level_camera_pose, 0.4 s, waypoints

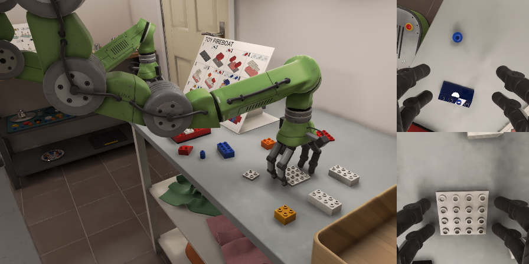R 213 451 659, 0 100 0, -88 0 -47, 74, tips 18 -45 147, 18 45 146, -18 45 146, -18 -45 146. L -199 394 1102, 0 100 0, 46 0 89, 78, tips 19 47 146, 18 -47 147, -18 -47 146, -18 47 147. Base. Camera 469, -3 44 90, 100 7 0
R553613415500600500412500453074t500500500i500500500m500500500r500500500 L450598525500600500546500589078t500500500i500500500m500500500r500500500 B500500500

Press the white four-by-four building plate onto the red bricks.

R553615415500600501412500453063t500506493i500494492m500494493r500506493
